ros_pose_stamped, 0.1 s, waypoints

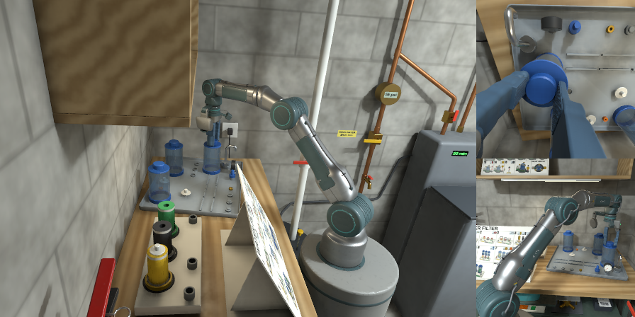R 675 -190 157, 0 1 -100, -10 100 1, 41. Base. Camera 51 1014 720, 34 -84 -42, -91 -40 7
pose: {position: {x: 0.6748, y: -0.1897, z: 0.1571}, orientation: {x: -0.048, y: 0.999, z: 0.007, w: 0.003}}
gripper: {position: 0.0411}
base: {forward: 0.0000, left: 0.0000, turn_left: 0.000}

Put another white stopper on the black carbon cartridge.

pose: {position: {x: 0.6740, y: -0.1899, z: 0.1566}, orientation: {x: -0.048, y: 0.999, z: 0.006, w: 0.003}}
gripper: {position: 0.0512}
base: {forward: 0.0007, left: 0.0005, turn_left: -0.001}
